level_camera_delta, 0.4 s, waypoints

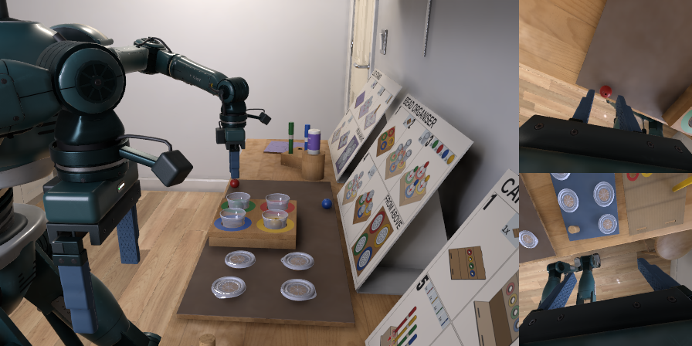R -155 261 407, 1 100 1, -7 1 -100, 110. L -67 386 1120, -1 100 -1, 14 -1 -99, 39. Base. Camera 1240, 0 33 94, 100 0 0

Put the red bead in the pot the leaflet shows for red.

R500500500 L501512500500500500500
